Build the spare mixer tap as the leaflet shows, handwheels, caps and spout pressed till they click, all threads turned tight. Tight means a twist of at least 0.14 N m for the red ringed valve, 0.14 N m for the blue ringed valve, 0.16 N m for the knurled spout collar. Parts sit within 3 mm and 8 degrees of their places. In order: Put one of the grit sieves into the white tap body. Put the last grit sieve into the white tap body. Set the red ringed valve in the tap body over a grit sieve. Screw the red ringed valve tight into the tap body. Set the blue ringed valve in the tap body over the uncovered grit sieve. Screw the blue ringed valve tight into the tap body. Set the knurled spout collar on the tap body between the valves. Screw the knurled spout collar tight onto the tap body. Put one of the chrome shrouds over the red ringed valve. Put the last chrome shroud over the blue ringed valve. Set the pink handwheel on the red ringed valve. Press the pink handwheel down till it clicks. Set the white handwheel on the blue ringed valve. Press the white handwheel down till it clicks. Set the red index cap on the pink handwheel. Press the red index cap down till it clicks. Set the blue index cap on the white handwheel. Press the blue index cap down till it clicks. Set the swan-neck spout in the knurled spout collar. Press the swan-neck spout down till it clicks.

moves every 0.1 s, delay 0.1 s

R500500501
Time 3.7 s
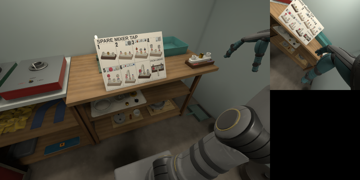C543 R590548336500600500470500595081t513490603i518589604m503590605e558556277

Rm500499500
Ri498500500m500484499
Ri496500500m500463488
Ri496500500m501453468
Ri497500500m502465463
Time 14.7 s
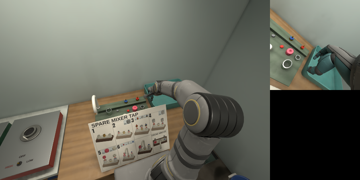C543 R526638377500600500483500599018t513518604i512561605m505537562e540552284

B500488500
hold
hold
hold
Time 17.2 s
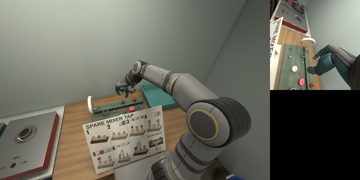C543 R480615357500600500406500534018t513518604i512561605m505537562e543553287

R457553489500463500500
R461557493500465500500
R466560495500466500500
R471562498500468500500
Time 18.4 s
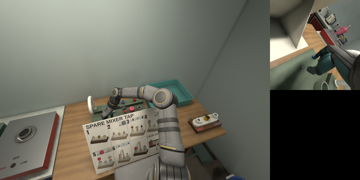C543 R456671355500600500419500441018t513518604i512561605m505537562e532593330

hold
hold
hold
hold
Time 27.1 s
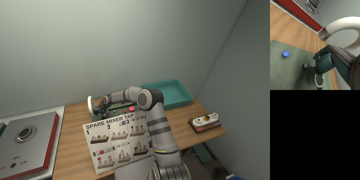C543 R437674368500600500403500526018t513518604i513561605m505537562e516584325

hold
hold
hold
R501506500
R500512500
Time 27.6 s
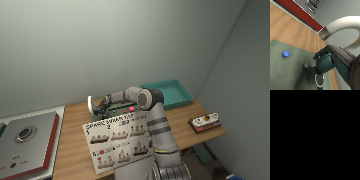C543 R437675368500600500403500526018t513518604i513561605m505537562e516585325

R500520500
R500523501499501499500
R501521501
R501514501
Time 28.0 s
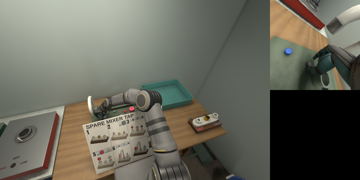C543 R437682368501600500404501526018t513518604i513561605m505537562e514589327

R501508500
hold
hold
Rt500503500i500497500
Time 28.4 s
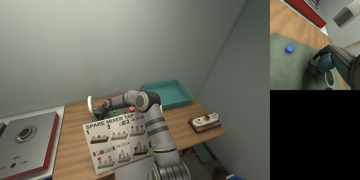C543 R437684368501600499404501527018t513518604i513561605m505537562e514590327

Rt500505500i500495500
Rt500505500
R500499500t500504500i500495500
Rt500504500i500495500
Ri500495500
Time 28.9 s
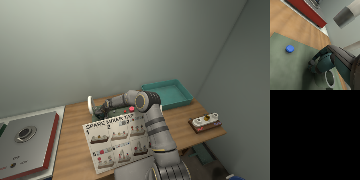C543 R437684368501600499404501527010t513523604i513555605m505537562e514590327

Rt500503500i500495500
Rt500504500i501495500
Rt500502499i500497499
Rt500507498i501493497m500500499
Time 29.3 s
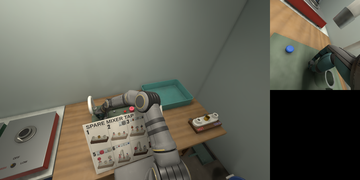C543 R437684368501600500404501527006t513525605i513551606m505537562e514590327

Rt501511496i502489495m500500497
Rt501512496i502489496
Rm500500497
Rm500500497
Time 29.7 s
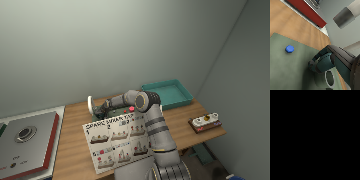C543 R437684368501600499404501527005t513526604i513550605m505537559e514590327

Rt501511497
Rm500500497
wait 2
Rm500500498
hold
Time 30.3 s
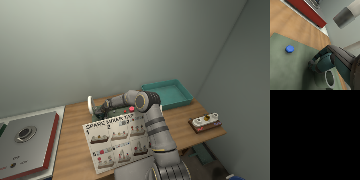C543 R437684368501600499404501527005t513527604i513551605m506537554e514590327

R500498500
Rm500501498
hold
hold
R501492501
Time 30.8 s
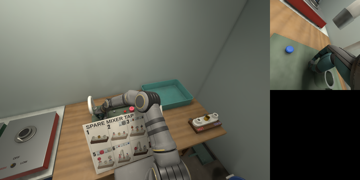C543 R437684368501600499404501527005t513527604i513551605m506538552e514590327

R502482501500501501500
R505465503500503501500
R511452505500506500500
R521443509500508500500
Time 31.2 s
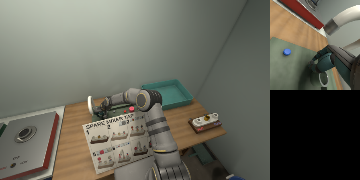C543 R438674369500600500404500529005t513527604i513551605m506538552e516584325

R532442510500510500500
R543446511500511500500
R551452510500512500500
R557459509500513500500
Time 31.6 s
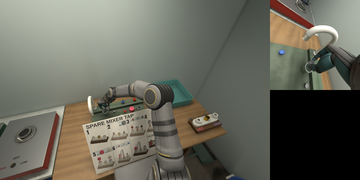C543 R451656373500600500409500541005t513527604i513551605m506538552e524570317

R562464507499514500500
R565470505499514499500
R568475504500515499500
R569480502500516499500
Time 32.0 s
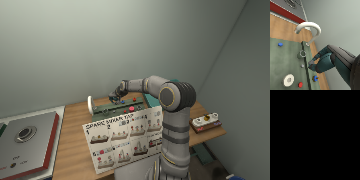C543 R472645374500600500417500556005t513527604i513551605m506538552e535561306

R570483501500516500500
R570486499499517500500
R571489498499517500500
R571491497499517500500
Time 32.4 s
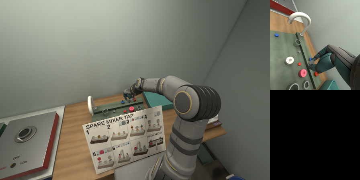C543 R498640374500600500431500573005t513527604i513551605m506538552e541555294

R572493496500518500500
R572495495500518499500
R572498494500518499500
R571499493499518499500
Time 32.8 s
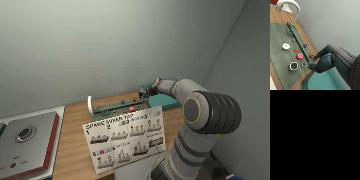C543 R519638373500600500445500584005t513527604i513551605m506538552e542552285

R572501492499518500500
R572502492500518500500e508499489
R571504491500517500500
R571506490500517499500
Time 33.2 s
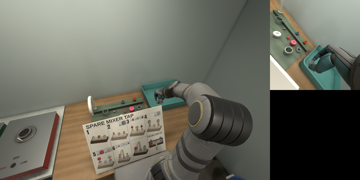C543 R543639370499600500464500593005t513527604i513551605m506538552e544552281

R571508490500517499500
R570510489500516500500
R570511489500516500500
R569513488500515500500
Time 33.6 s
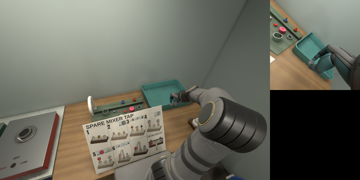C543 R567642366499600500482500598005t513527604i513551605m506538552e550553280

R568516488499515499500
R567519487499514499500
R566522487500513499500
R564526486500512500500
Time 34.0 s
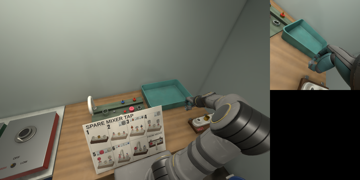C543 R590648362500600500499500600005t513527604i513551605m506538552e560557280

R561530486500511500500
R551533488500509499500
R539534491500507499500t502511497
R524529494500505499500
